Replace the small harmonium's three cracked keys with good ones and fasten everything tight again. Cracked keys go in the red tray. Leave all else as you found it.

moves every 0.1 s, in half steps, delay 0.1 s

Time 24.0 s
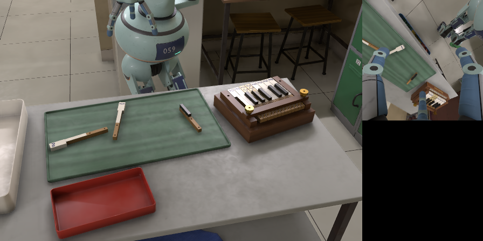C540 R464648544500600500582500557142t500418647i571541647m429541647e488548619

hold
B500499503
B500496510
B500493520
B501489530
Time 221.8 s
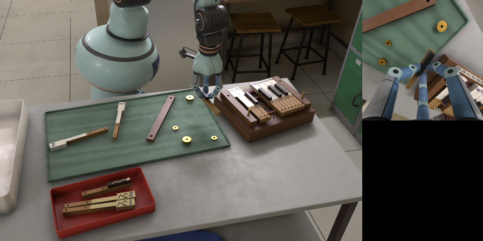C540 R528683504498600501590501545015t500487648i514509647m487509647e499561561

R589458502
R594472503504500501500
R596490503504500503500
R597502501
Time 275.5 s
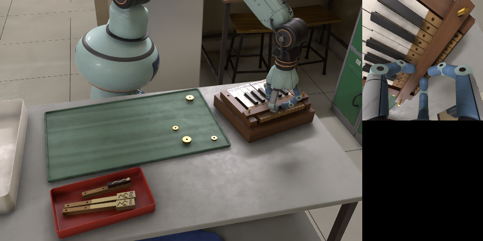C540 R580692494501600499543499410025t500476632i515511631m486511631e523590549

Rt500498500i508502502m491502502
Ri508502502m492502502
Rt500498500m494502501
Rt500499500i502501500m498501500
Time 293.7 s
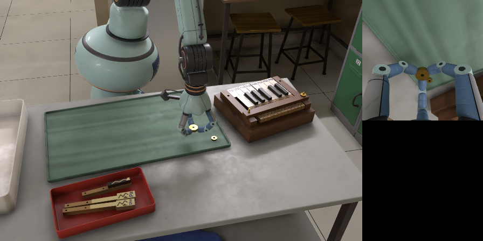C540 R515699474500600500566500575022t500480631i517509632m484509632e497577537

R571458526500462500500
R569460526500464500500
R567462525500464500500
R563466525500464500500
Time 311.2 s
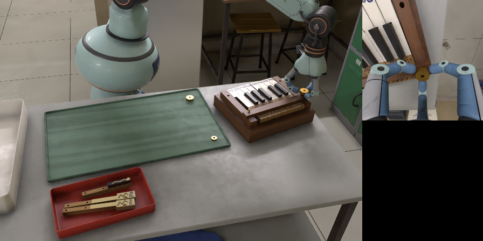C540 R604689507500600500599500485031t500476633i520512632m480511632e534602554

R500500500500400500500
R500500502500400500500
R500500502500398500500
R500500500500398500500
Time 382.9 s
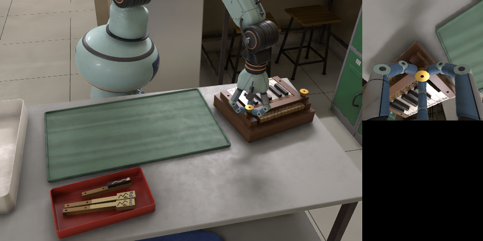C540 R556689484500600500429500570022t500479632i516509632m484509632e512581545

R500498500500492500500t500497500i503502500m497502500
R500500500500482500500t500497500
R500500500500450500500
R500500500500416500500m498501500
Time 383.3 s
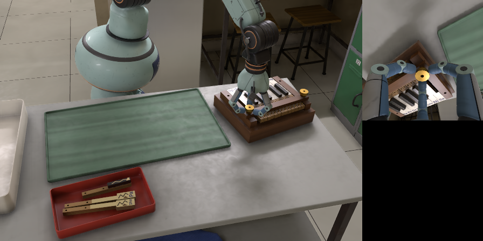C540 R556689484500600500416500555029t500476632i519511632m481511632e512581545

R500500500500402500500i501501500
R500500500500398500500m499501500
R500500500500400500500t500501500
R500500498500398500500
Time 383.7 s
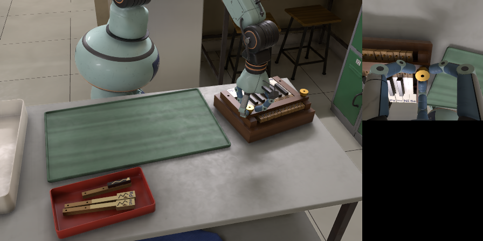C540 R556689484500600500402500483031t500476632i520512632m480511632e512581545

R500500498500396500500
R500500500500398500500
R500500500500398500500
R500500500500400500500
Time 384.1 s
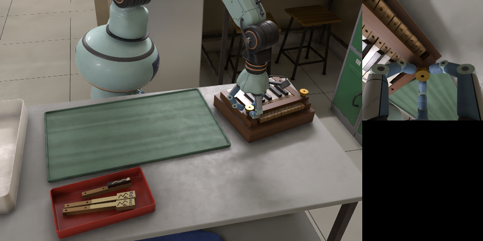C540 R556689484500600500443500418030t500477632i520512632m480512632e512581545

R500500500500398500500
R500500500500398500500
R500500500500398500500
R500500500500396500500
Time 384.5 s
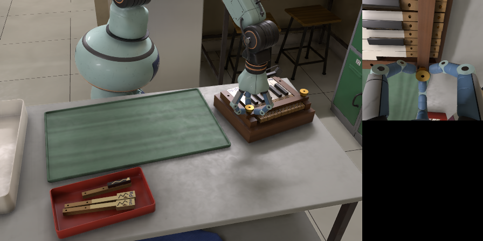C540 R556689484500600500517500402030t500477632i520512632m480512632e512581545

R500500500500400500500
R500500500500398500500
R502500500500398500500
R502500500500398500500
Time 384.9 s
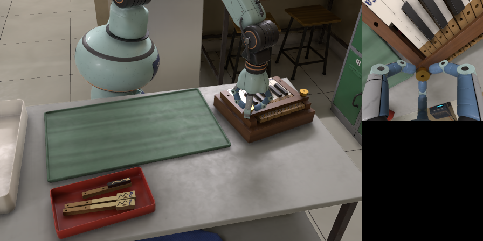C540 R556689484500600500582500442030t500477632i520512632m480512632e512581545

R500500500500398500500
R500500500500398502500
R500500500500398502500
R500500500500400500500
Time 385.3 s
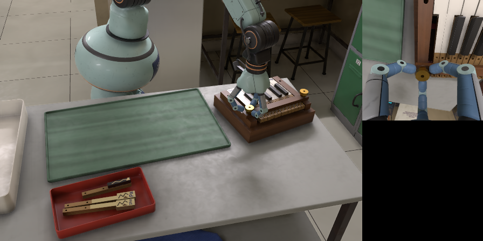C540 R556689484500600500599500515030t500477632i520512632m480512632e513581545

R500500500500398500500
R500500502500396500500
R500500502500398500500
R500500500500396500500
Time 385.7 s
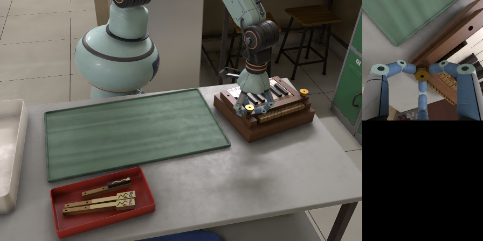C540 R556689485500600500559500580030t500477632i520512632m480512632e512581545

R500500500500398500500
R498500500500400500500
R498500500500398500500
R500500500500404500500
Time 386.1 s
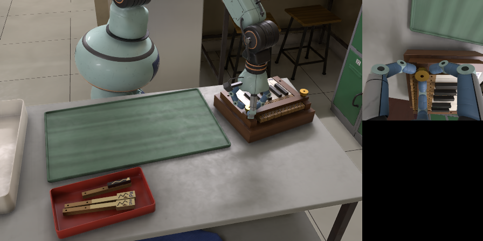C540 R556689484500600500495500600030t500477632i520512632m480512632e512581545

R500500500500442500500
R500500500500480500500
hold
hold
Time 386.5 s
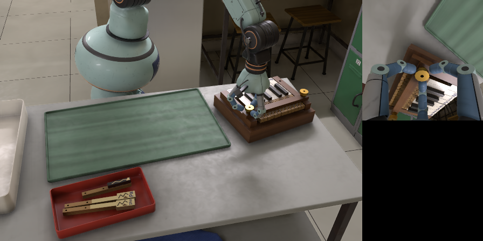C540 R556689484500600500460500592030t500477632i520512632m480512632e512581545

Rt500505500i496498500m504498500
R500500500500502500500
R500500500500508500500i496498500m504498500
R500500500500518500500t500498500i496497500m504497500
R500500502500550500500t500500499i499499499m501499499
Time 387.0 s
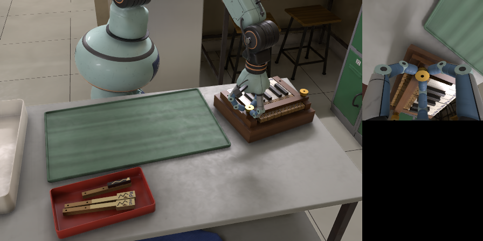C540 R556689484500600500465500594023t500480633i517510633m483510633e512581545

R500500500500584500500t500503498i497498497m503498497
R500500500500598500500t500505497i495498496m505497496
R500500500500604500500t500504498i495498497
R500500500500600500500
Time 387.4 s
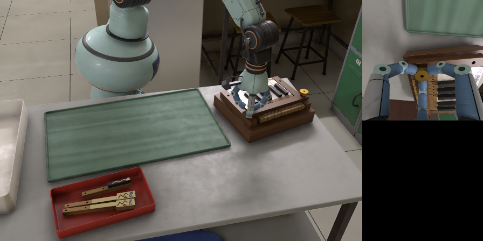C540 R556689485500600500526500597022t500480632i516509632m484510632e512581545

R500500500500602500500t500504499
R500498500500602500500i496497498
R500498500500602500500
R500500500500600500500
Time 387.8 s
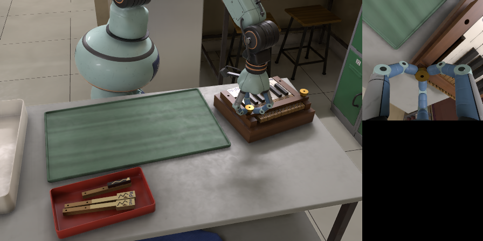C540 R556689484500600500591500541022t500481632i516509632m484510632e512581545

R500500500500600500500
R500500500500602500500
R500500500500602500500
R500500500500600500500
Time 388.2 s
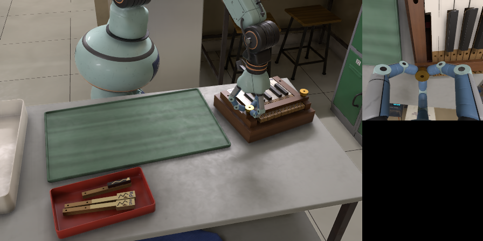C540 R556689484500600500594500465022t500481632i516509632m484510632e513581545

R498500500500600500500
R498500500500602500500
R500500500500602500500t500503498m504495497
R500500500500602500500
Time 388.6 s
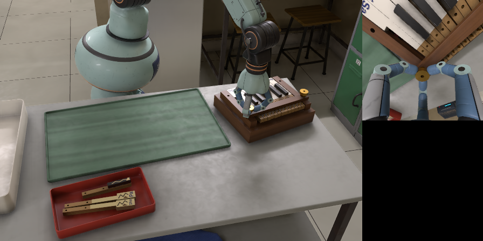C540 R556689484499600500543501410022t500481632i516509632m484510632e513581545

R498500500498602500500
R498500500498602500500
R500500502500602498500
R500500502500600498500
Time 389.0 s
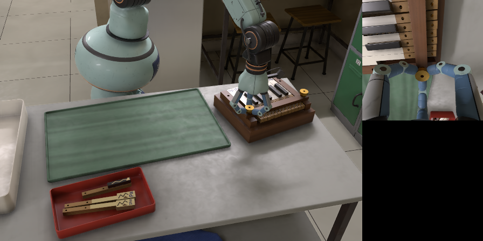C540 R556689484500600500468500405022t500481632i516509632m484509632e512581545

R500500502500604500500
R500500502500602500500
R500500502500602500500
R500500502500600500500
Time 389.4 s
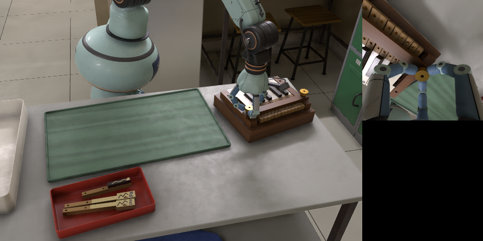C540 R556690484500600500415500447022t500481632i516509632m484509632e512581545

R500500502500602500500
R500498502500604500500
R500500500500602500500
R500500500500602500500
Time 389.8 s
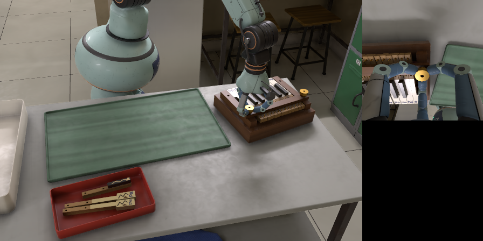C540 R555690484500600500405500532022t500480632i516509632m484509632e512581545

R500500500500594500500
R500500500500558500500
R500500500500520500500
hold
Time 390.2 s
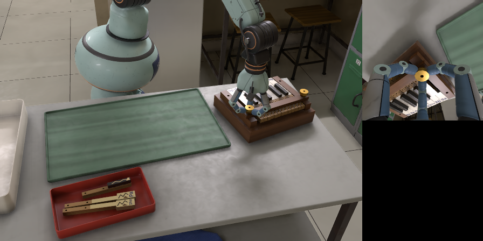C540 R555690484500600500428500570022t500480632i516509632m484509632e512581545

hold
R500500500500498500500i497497498m503497498
R500500500500496500500t500501499i499499499m501499499
R500498500500492500500t500499500i501501500m499501500
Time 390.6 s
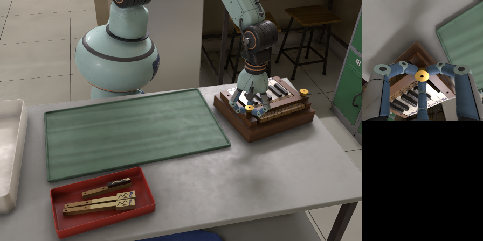C540 R555690484500600500428500569022t500480632i516509632m483509632e512581545

R500500500500482500500t500497500i503502500m497502500
R500500500500448500500t500497500
R500500500500414500500
R500500500500398500500i502501500
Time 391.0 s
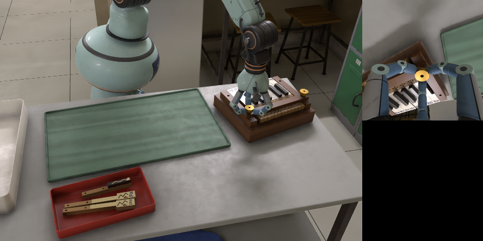C540 R556689484500600500407500538028t500477632i518511632m481511632e512581545

R500500500500396500500
R500500500500396500500
R500500498500394500500
R500500498500394500500m499501500
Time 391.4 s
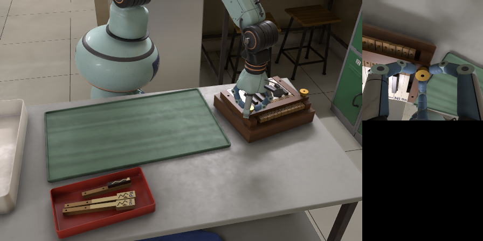C540 R556689484500600500409500460030t500477632i520512632m480511632e512581545

R500500500500398500500
R500500500500398500500
R500500500500394500500
R502500498500394500500
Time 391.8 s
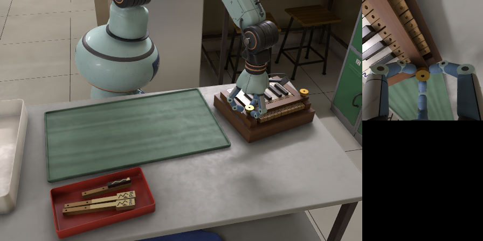C540 R555689484500600500454500411031t500476632i520512632m480512632e512581545

R502500498500396500500
R500500500500396500500
R500500500500394500500
R500500500500396500500
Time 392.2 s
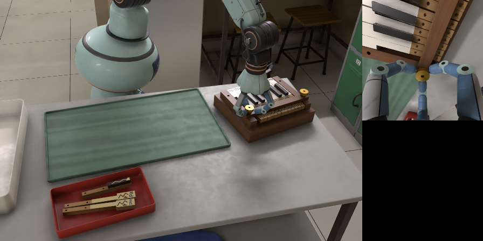C540 R556690484500600500532500405031t500476632i520512632m479512632e512581545

R500500500500396500500
R502498500500396500500
R502500500500396500500
R500500502500398500500
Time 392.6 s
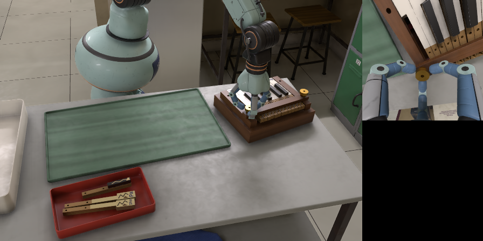C540 R556689484500600500590500456031t500476632i520512632m479512632e512581545

R500500502500394500500
R500500500500396500500
R500500500500396500500
R500500500500398500500
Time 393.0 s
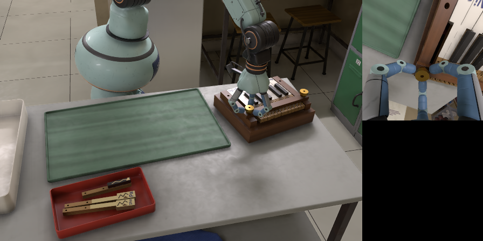C540 R556689484500600500590500543031t500476632i520512632m479512632e512581545

R500500500500396500500
R500500502500398500500
R498500502500396500500
R498500500498396500500
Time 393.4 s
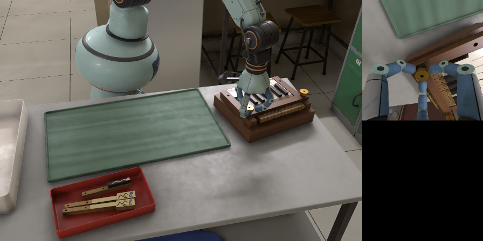C540 R556689485500600500533500594031t500476632i520512632m479512632e512581545

R500500500498402500500
R500500500500440500500
hold
hold
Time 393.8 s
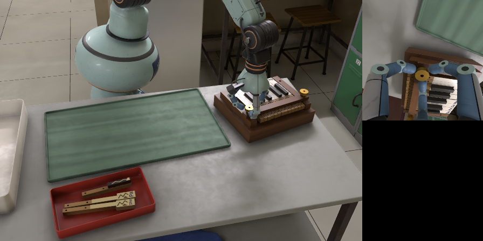C540 R556689484500600500487500599031t500476632i520512632m479512632e512581545

R500500500500500500500
hold
Rt500505500i496497500m504498500
hold
R500500500500502500500t500505500
R500500500500508500500t500499500i500500501m504498500
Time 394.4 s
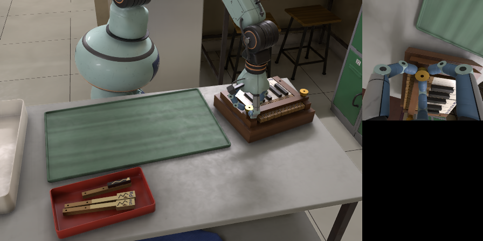C540 R556689484500600500487500599024t500480633i517510633m482510632e512581545

R500500502500518500500t500498500i501500500m501499500
R500502502500550500500t500501499i497498498m502498499
R500502500500584500500t500505497i494496496m504497497
R500500498500598500500t500505498i495497498m503498498
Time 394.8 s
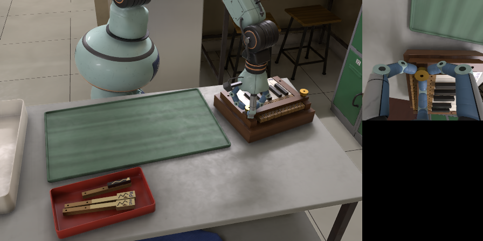C540 R556690485500600500524500597022t500479632i516509632m484510632e512581545

R500500500500600500500i496498498m504497497
R500500500500600500500t500504498i495497497m504496497
R500500500500602500500m505496497
R500500500500602500500t500505497i494496496m506495496
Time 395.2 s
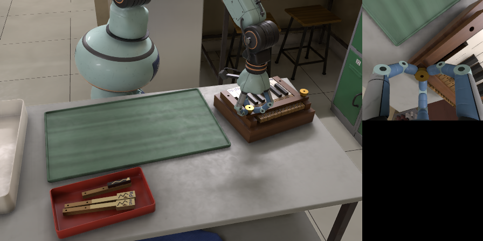C540 R556690484500600500580500561021t500480632i515509632m484510632e512581545

R500500498500598498500
R498500498500600498500
R498498500500602500500i495495497
R498498500502602500500
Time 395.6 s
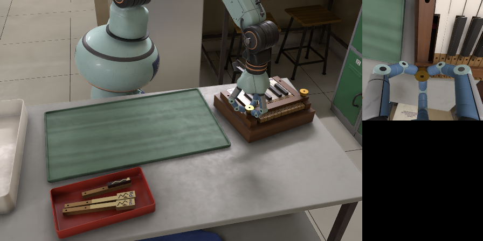C540 R556690484500600500598500479021t500481632i515509632m484510632e513581545

R498500500502600500500
R498500500500600500500
R498498500498600500500
R498498502500600500500
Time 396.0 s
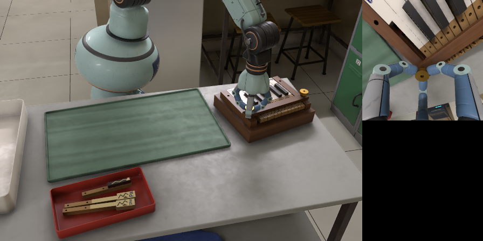C540 R556690484500600500556500417021t500481632i516509632m485510632e513581545

R498500502500602498500
R498500502500600500500
R500498502500598500500
R500500502500600500500i494495496m504494497
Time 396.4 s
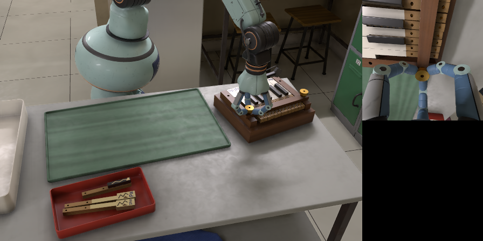C540 R556690484500600500482500402021t500481632i516509632m485510632e512581545

R498500502500600500500
R500500502500600500500
R500500502500602500500
R500498502498600500500
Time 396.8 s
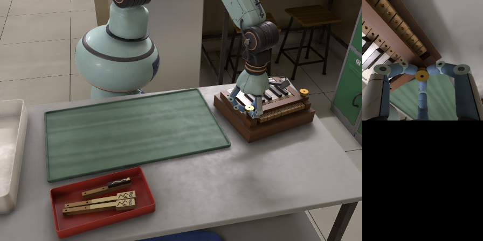C540 R555690484500600501425500434021t500480632i516509632m485509632e512581545

R500498502498598500500
R502500502500592500500
R502500502500580500500
R502500502500568500500
